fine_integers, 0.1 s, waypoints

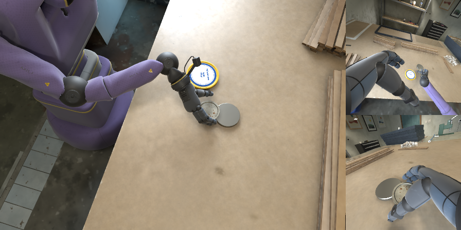R 736 -166 21, 74 18 -64, 23 -97 -1, 83, tips 16 -11 104, 26 92 107, 7 92 107. L 467 126 390, 8 -78 -63, -93 -28 24, 83, tips 17 11 104, 26 -92 107, 7 -92 107. Camera 710 -523 776, -11 37 -92, 96 27 0
73560,-16574,2070,-27389,-3127,-12732,8260,1648,-1109,10409,2632,9205,10662,718,9205,10662,46749,12650,38971,19645,-12948,7092,8260,1675,1079,10424,2632,-9175,10657,718,-9175,10657

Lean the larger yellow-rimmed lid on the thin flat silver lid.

73582,-16726,2313,-27485,-3072,-12820,8260,1648,-1909,10009,2632,10405,9962,718,10405,9962,46756,12614,38971,19643,-12958,7125,8260,1674,1078,10424,2632,-9175,10657,718,-9175,10657
